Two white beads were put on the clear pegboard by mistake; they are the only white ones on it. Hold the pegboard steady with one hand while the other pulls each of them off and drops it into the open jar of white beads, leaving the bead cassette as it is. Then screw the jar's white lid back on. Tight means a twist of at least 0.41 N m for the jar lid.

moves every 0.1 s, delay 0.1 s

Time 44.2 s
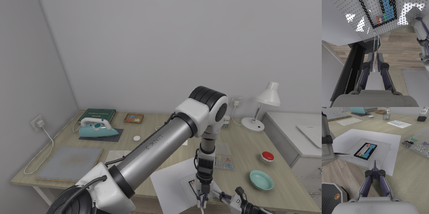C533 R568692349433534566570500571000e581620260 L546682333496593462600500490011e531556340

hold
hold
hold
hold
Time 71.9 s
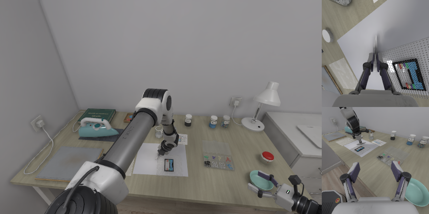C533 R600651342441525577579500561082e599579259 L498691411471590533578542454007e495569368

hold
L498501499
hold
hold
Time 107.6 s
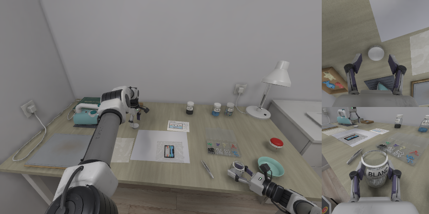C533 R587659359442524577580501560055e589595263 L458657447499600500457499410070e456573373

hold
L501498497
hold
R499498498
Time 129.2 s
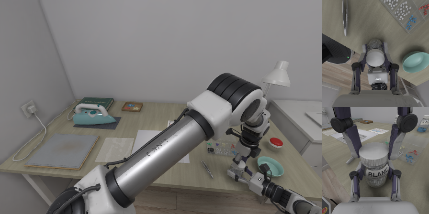C533 R587659359443524578581501559055e588594264 L589644357501600500590499543048e537540322

L499501498500524500500
L499501499500523500500
L499501499500517500500
hold
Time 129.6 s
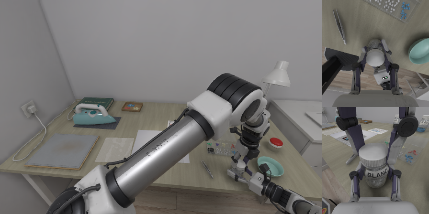C533 R587659360444525579581500558055e588593264 L589644357501600500599499517048e537540322

hold
hold
hold
hold
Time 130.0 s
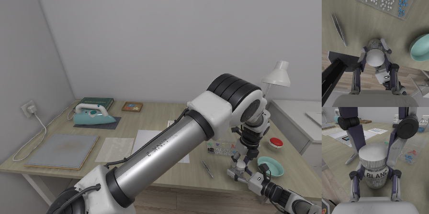C533 R587659360444525579582500557055e588593265 L589644357501600499599499512047e537540322

hold
hold
hold
hold
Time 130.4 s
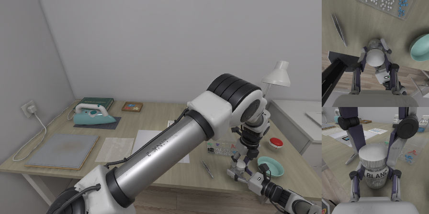C533 R587659360444525579582500557055e588593265 L589644357501600499599499511047e537540322

hold
hold
hold
hold
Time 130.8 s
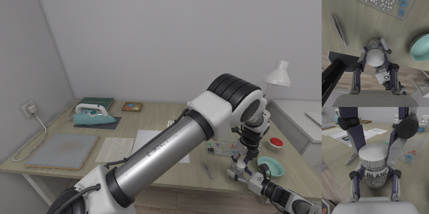C533 R587659360444525579582500557055e588593265 L589644357501600499599499511047e537540322

hold
hold
hold
hold
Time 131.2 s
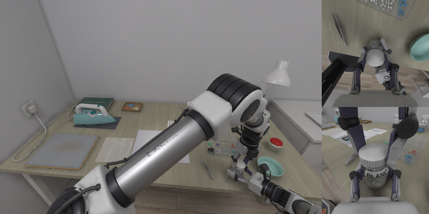C533 R587659360444525579582500557055e588593265 L589644357501600499599499511047e537540322

hold
hold
hold
hold
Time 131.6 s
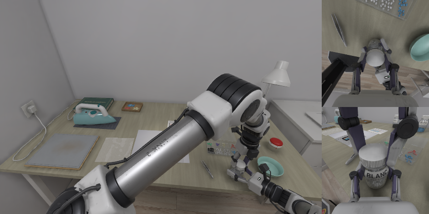C533 R587659360444525579582500557055e588593265 L589644357501600499599499511047e537540322

hold
hold
hold
hold
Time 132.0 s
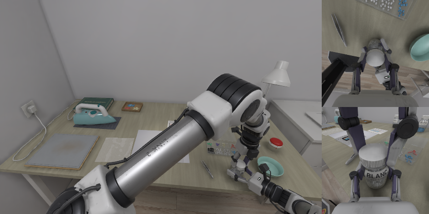C533 R587659360444525579582500558055e588593265 L589644357501600499599499511047e537540322

hold
hold
hold
hold
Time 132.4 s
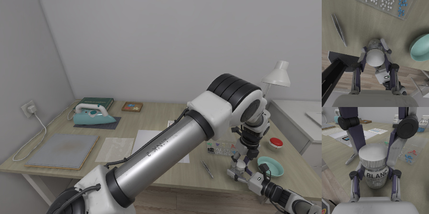C533 R587659360444525579582500558055e588593265 L589644357501600499599499511047e537540322

hold
hold
hold
hold
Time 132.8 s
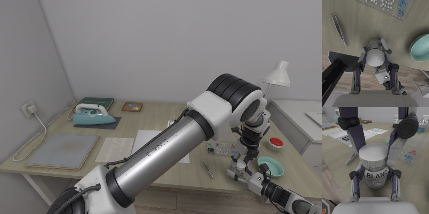C533 R587659360444525579582500558055e588593265 L589644357501600499599499511047e537540322

hold
hold
hold
hold
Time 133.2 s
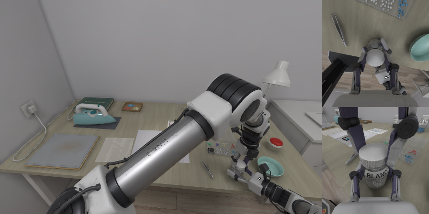C533 R587659360444525579582500558055e588593265 L589644357501600499599499511047e537540322

hold
hold
hold
R499498496500496501529 L499500498500502500518
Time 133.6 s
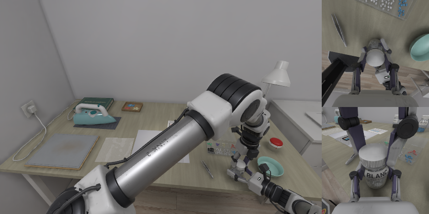C533 R587659360444525579582500558055e588593265 L589644357501600499599499511047e537540322

L499499498500500500500
L500498498500499500500
R500498495 L500497499501501500500
R506495487 L499498498504506500500
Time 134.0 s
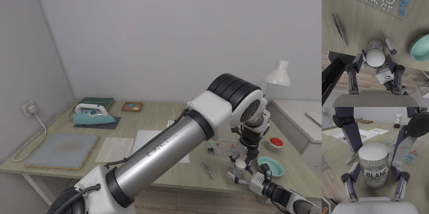C533 R587659359442524578580501560085e588594264 L589644357501600499599499512066e537540321

R514492478 L498500498508511499500
R519489472 L499500498510514499500
R521488470 L499500498511514499500
R520485470 L499500498511515499500
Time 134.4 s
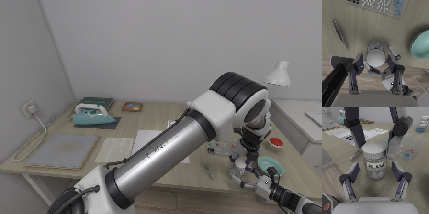C533 R591657353442524578580501560084e592589263 L589644357502600507600498501066e538538318

R520481471 L499500498511515498500
R519474472 L499500498511515498500
R519468473 L499500498511514498500
R519465474 L499500499511514499500
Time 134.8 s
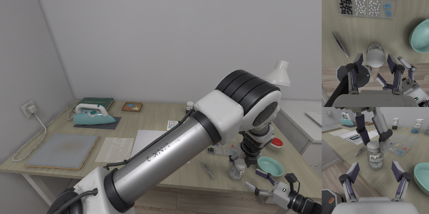C533 R599650343442524578580501560084e597578259 L588644357506598520598497482066e539535313

R517466476 L499500499510513499500
R511476483 L499499499507509499500
hold
R500497498 L499499499501501500500
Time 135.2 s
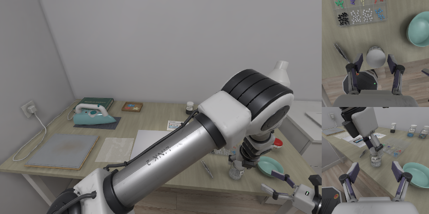C533 R606639335442524578580501560084e601565255 L588645357512594531594499466066e539534309

L499500500500500500460
L499500500500500500460
L499499499500500500460
L499499499500500500460
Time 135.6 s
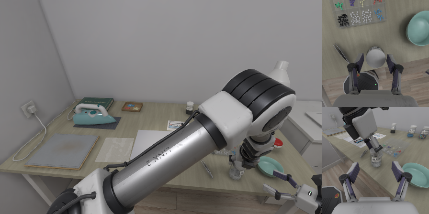C533 R606638334441524577580501560084e601565254 L588645357512594531594499465053e540534308

L499499499500500500490
L499499500500500500490
L499499500500500500490
hold
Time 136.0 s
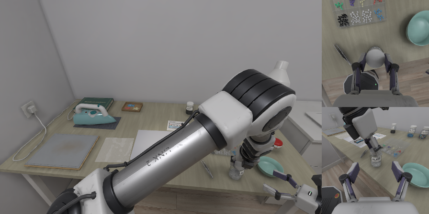C533 R606638334441524577580501560084e601565255 L588645357512594531594500465047e540534308

hold
hold
hold
hold
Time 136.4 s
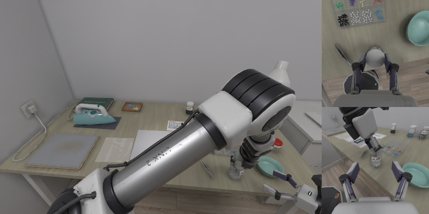C533 R606638334441524577580501560084e601565255 L588645357512594531594500465047e540534308

R499500500
hold
hold
hold
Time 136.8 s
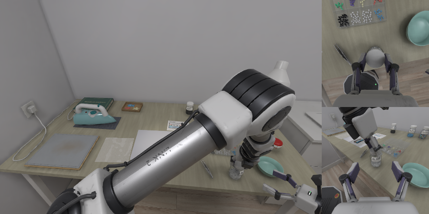C533 R606638334441524577580501560084e601565255 L588645357512594531594500465047e540534308

hold
hold
hold
hold
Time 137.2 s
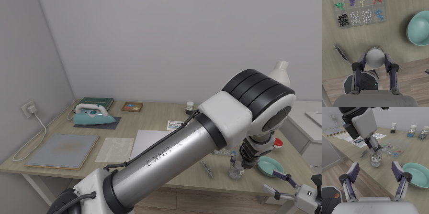C533 R606638334441524577580501560084e601565255 L588645357512594531594500465047e540534308

hold
hold
hold
hold
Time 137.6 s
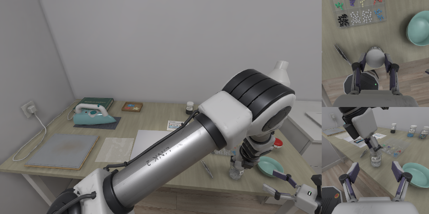C533 R606638334441524577580501560084e601565255 L588645357512594531594500465047e540534308

hold
hold
hold
hold
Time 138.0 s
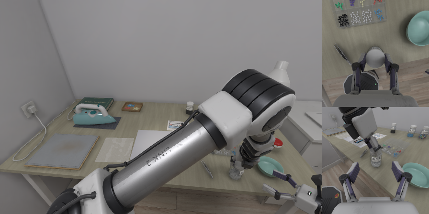C533 R606638334441524577580501560084e601565255 L588645357512594531594500465047e540534308

hold
hold
hold
hold
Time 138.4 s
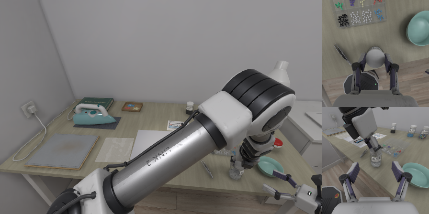C533 R606638334441524577580501560084e601565255 L588645357512594531594500465047e540534308

hold
L497490501
L494480505
L487470514
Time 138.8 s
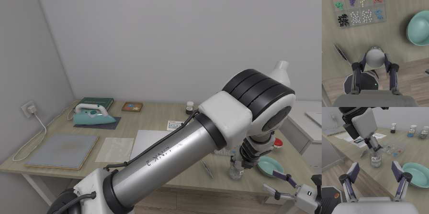C533 R606638334441524577580501560084e601565255 L588644357512594531594500465047e539533308

L479467523500499500500
L471472532500497500500
L464481538500494500500
L458490544501492500500
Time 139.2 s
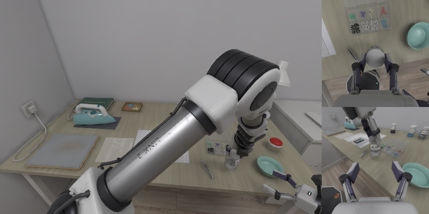C533 R606638334441524577580501560084e602565255 L582633365512594531594499466047e531525313

L454496547501490500500
L452499548501490501500
L451499549501489501500
L451499550501489501500
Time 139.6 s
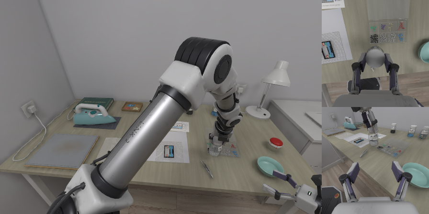C533 R606638334441524577580501560084e602565254 L566631381509594532597499476047e518522329

L452499549501489500500
L452499549501489501500
L452499549501489501500
L451499549501490501500
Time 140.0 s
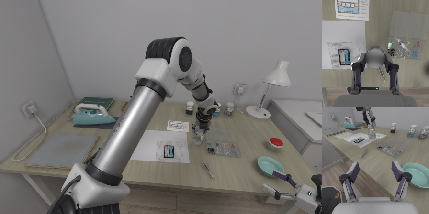C533 R606638334441524577580501560084e602565254 L548631400505594532599499490047e502524345

L452499548501490500500
L451499549501489501500
L452499549501489501500
L451499549502489501500
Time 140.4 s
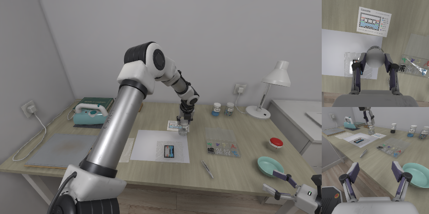C533 R606638334441524577580501560084e602565254 L531631419500595532600499503047e487530356

L452499549502489501500
L452499548501490501500
L455501546501491501500
L462507539501493500500
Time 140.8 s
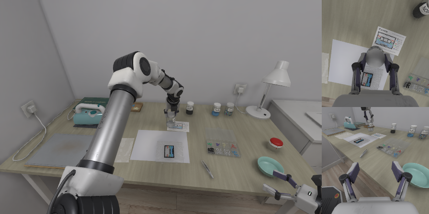C533 R606638334441524577580501560084e602565254 L513631437495595532599499516047e477539363

L470513531502495501500
L478518523501497501500
L483521518
L487521514
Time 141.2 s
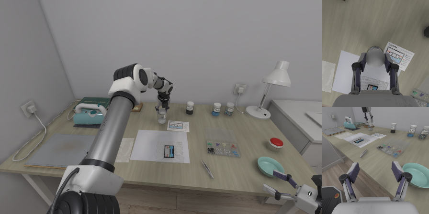C533 R606638334441524577580501560084e602565254 L501636450493594532597500523047e475549368

L490518510
L494513505
L497509500
L499504498501500500500
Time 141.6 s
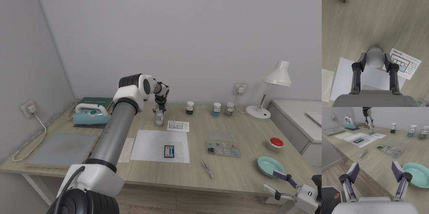C533 R606638334441524577580501560084e602565254 L497644455492594532597500523047e476558370

L500501497
hold
hold
hold
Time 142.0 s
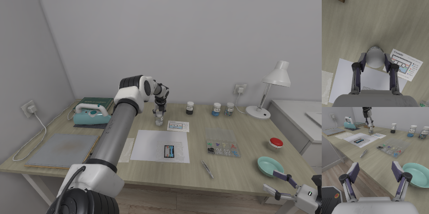C533 R606638334441524577580501560084e602565254 L497645455492594533597500523047e477558370

hold
hold
hold
hold
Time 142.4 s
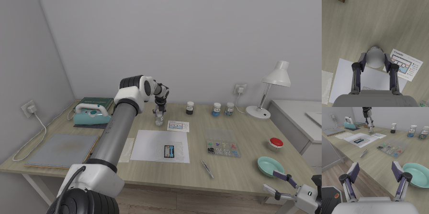C533 R606638334441524577580501560084e602565254 L497645455492594533597500523047e477558370

hold
hold
hold
hold
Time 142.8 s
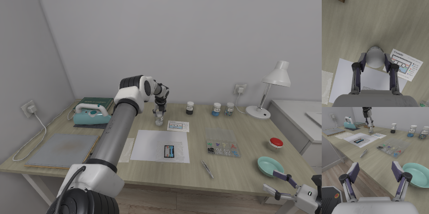C533 R606638334441524577580501560084e602565254 L497645455492594533597500523047e477558370

hold
hold
hold
hold
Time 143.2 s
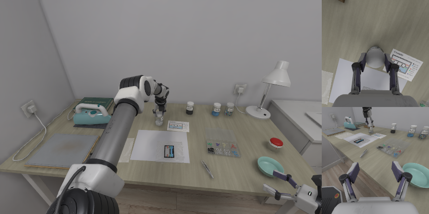C533 R606638334441524577580501560084e602565254 L497645455492594533597500523047e477558370

hold
L499500498500500499539
L499499498
hold
